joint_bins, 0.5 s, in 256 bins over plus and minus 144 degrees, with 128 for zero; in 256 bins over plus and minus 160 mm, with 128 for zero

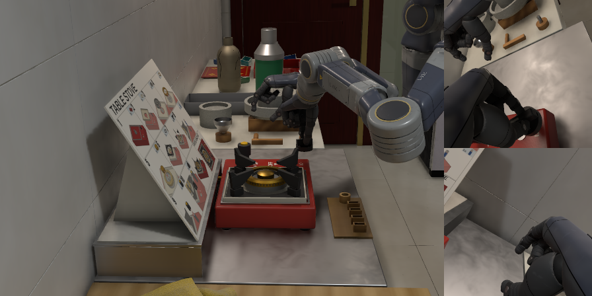R joints 43 11 -63 119 -11 -62 26, 516 -119 153, 47 9 -88, 88 -3 47, 26, tips 15 18 125, 15 75 125, 6 44 74, -10 41 66, -21 39 60. L joints 42 67 -87 108 73 -63 -8, 414 25 126, 0 -1 -100, -34 94 -1, 0, tips 15 -36 124, 16 -57 125, 7 -45 63, -10 -43 56, -22 -42 50. Torso joints 552. Base. Camera 486 1432 605, 9 -94 -34, -100 -8 -3

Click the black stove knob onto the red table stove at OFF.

128 128 128 128 128 128 128 70 128 128 128 128 128 128 128 128 128 128 128 128 128 128 128 124 128 132 113 142 123 99 0 128 128 128 128 128 128 128 128 128 128 128 128 128 128 128 128 128 128 128
